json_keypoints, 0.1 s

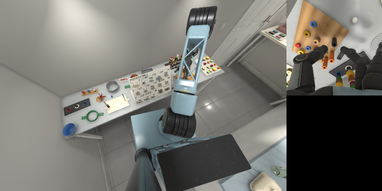R 659 -431 106, 0 0 -100, 56 83 0, 37, tips 0 -31 176, 30 125 157, 0 29 178, -30 125 157. Base. Camera 2 189 982, 44 -10 -89, -22 -97 0
{"arm": {"points": [659.5, -431.2, 226.0, 643.2, -454.8, 106.0, 675.2, -407.3, 106.0], "thumb": [0.0, -31.4, 175.7], "index": [30.3, 124.6, 157.0], "middle": [0.0, 29.2, 177.9], "ring": [-30.3, 124.6, 157.0]}, "base": [0.0, 0.0, 0.000]}

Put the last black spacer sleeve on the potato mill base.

{"arm": {"points": [659.6, -431.3, 219.8, 643.3, -454.9, 99.8, 675.3, -407.4, 99.8], "thumb": [0.0, -31.5, 175.7], "index": [30.3, 125.0, 157.3], "middle": [0.0, 29.3, 177.8], "ring": [-30.3, 125.0, 157.3]}}
